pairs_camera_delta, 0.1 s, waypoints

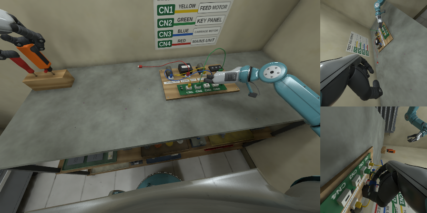R 250 -142 547, -16 -28 95, -98 11 -14, 3, tips 16 34 106, 19 58 108, 7 45 63. L -344 -137 284, -21 27 94, -83 46 -32, 14, tips 17 -26 106, 18 -67 108, 6 -44 74. Base. Camera 1250, 0 -56 -83

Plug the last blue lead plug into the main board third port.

R: position x=-1 y=+7 z=+20 rotation rx=+0.5 ry=+0.4 rz=-0.3 grip=-3 thumb thumb_x=+1 thumb_y=+8 thumb_z=-4 index index_x=+1 index_y=-9 index_z=-5 middle middle_x=+0 middle_y=-1 middle_z=+0 | L: position x=+0 y=+0 z=+0 rotation rx=+0.0 ry=+0.0 rz=+0.4 grip=+1 thumb thumb_x=-1 thumb_y=+0 thumb_z=+1 index index_x=+0 index_y=-1 index_z=+0 middle middle_x=+0 middle_y=+0 middle_z=+0 | base forward=+0 left=+0 turn_left=+0.0
